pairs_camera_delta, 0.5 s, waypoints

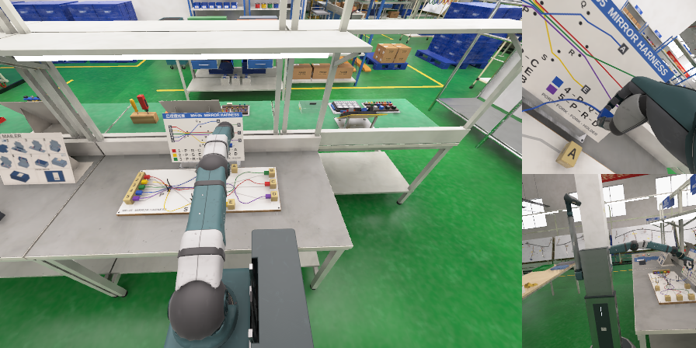R -188 -171 1130, -2 59 80, -4 -80 59, 7, tips 16 31 124, 16 61 125, 7 45 62. Base. Head -92 46. Camera 1709, 0 -70 -72

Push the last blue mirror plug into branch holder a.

position x=-35 y=+99 z=+52 rotation rx=-6.2 ry=-1.5 rz=+1.7 grip=-7 thumb thumb_x=+4 thumb_y=+35 thumb_z=-17 index index_x=+7 index_y=-36 index_z=-20 middle middle_x=+0 middle_y=+0 middle_z=+0 | base forward=+0 left=+0 turn_left=+0.0 | head pan=+0.1 tilt=+0.0
